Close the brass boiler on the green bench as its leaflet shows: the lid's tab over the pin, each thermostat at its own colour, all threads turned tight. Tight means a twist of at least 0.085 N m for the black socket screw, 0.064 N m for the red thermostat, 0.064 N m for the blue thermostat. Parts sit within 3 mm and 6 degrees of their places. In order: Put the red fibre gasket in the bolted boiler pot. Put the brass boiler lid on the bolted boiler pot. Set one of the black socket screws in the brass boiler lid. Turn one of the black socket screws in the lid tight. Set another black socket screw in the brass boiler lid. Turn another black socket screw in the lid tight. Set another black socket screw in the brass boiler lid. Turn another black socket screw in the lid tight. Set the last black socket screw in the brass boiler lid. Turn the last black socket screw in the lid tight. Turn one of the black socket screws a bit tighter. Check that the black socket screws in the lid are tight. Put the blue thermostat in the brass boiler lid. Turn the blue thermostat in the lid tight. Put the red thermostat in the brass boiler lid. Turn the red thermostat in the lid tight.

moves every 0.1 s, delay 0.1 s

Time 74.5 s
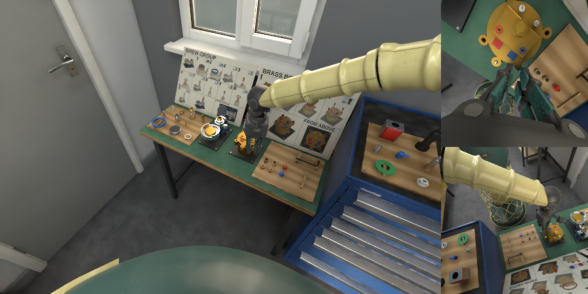C549 R533658391500600500600500496015e602534318

R509501503500450500500e520522497
R507501505500450500500e514518498
R506501506500450500500e511517499
R504500505499465500485e507511499
R501500500500503500500e499498500
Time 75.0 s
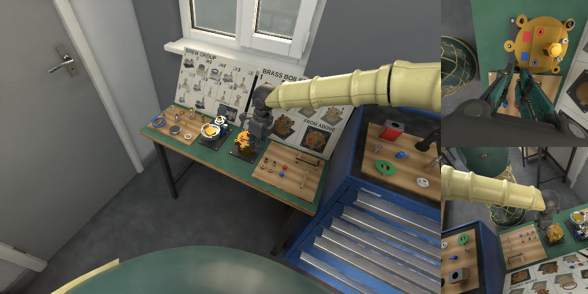C549 R537659393500600500562500579015e612546317

R494501495500536500500
R493500495500549500500
R492500496500550500500
R491500497500551500500
R491501499500551500500
